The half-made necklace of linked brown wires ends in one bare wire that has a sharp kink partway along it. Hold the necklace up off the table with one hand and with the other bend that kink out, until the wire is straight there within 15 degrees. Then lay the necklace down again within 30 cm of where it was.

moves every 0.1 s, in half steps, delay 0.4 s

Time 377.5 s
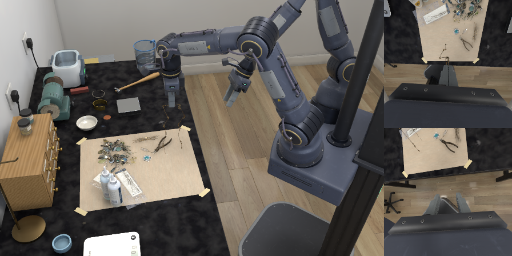C541 R536744573460589479481515597040e606629591 L483715531500600500488500599000e545628492

hold
hold
hold
hold
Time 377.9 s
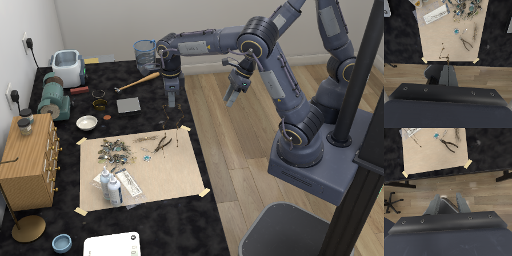C541 R536744573460589479481515597040e606629591 L483716531500600500488500599000e545628492

hold
hold
hold
hold
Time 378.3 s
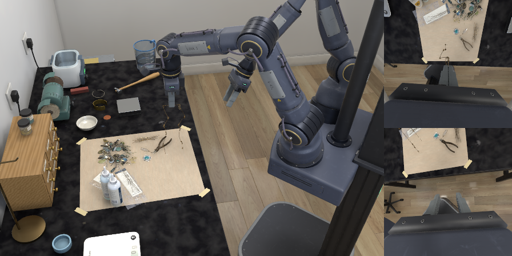C541 R536744573460589479481515597040e606629591 L483716531500600500488500599000e545628492

hold
hold
hold
hold
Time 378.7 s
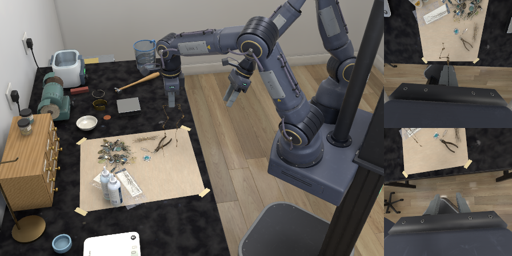C541 R536744573460589479481515597040e606629591 L483715531500600500488500599000e545628492

hold
L503508497
L503520495
L504532493
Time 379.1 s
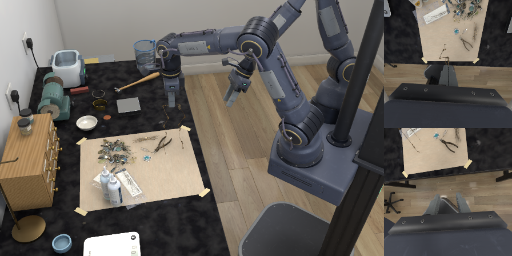C541 R536744573460589479481515597040e606629591 L483715531500600500488500599000e545628492

L502540492
L504550486
L505558481
L505564474
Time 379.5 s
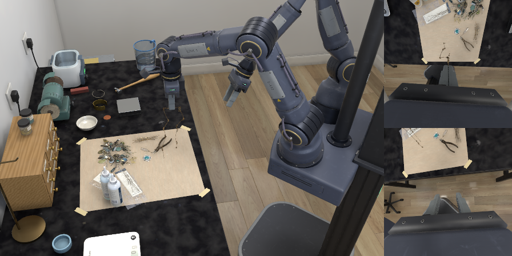C541 R536744573460589479481515597040e606629591 L483719530500600500488500599000e545629492

L503564472
L504562468
L507562467
L505560466
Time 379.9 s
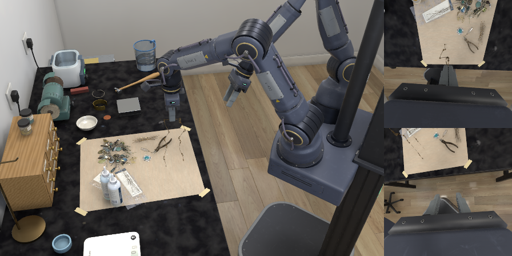C541 R536744573460589479481515597040e606629591 L484731527500600500488500599000e542630492

L505560464
L506560462
L506562462
L504560462
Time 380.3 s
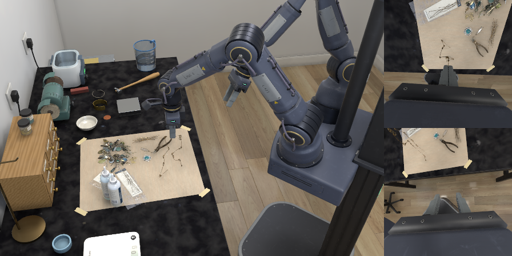C541 R536744573460589479481515597040e606629591 L484746519500600500488500599000e536635493

L506560460
L506556460
L504554460
L506552462
